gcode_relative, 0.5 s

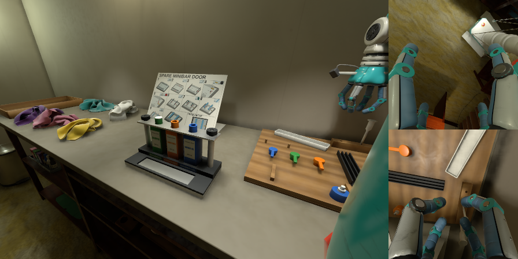R 104 -781 979, 0 1 -100, -38 -93 -1, 35, tips 0 -24 124, 25 0 123, 0 24 123, -24 0 123. L 346 301 1221, 0 0 -100, 0 -100 0, 126, tips 0 73 123, 73 0 123, 0 -73 123, -73 0 123. Base. Head -46 23. Camera 141 -66 1112, 64 -66 -39, -72 -70 0

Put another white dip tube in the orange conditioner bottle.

T1 G91 G1 X-53.0 Y-55.2 Z-3.3 A0.1 B-0.1 C-0.2 S35.4
